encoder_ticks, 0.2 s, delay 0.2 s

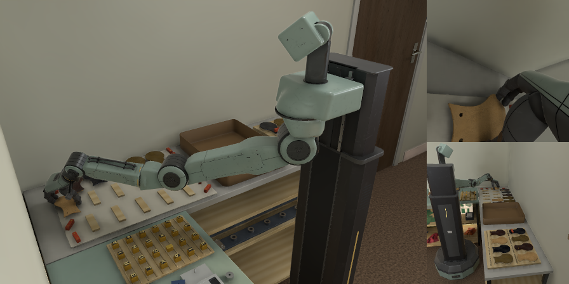R joints 41 65 32 -23 -59 0, 680 -616 29, -24 -31 -92, 73 -68 4, 83, tips 18 5 149, 31 107 150, 9 107 150, -13 50 71. Torso joints 473. Base. Camera 820 706 879, -47 -75 -45, -84 54 -2
2511,2792,2417,1789,1376,2042,83,18,5,149,31,107,150,9,107,150,-13,50,71,473,0,0,2048

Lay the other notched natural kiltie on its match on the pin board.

2512,2794,2464,1799,1333,2022,82,20,5,149,31,106,150,8,108,150,-13,49,76,473,0,0,2048
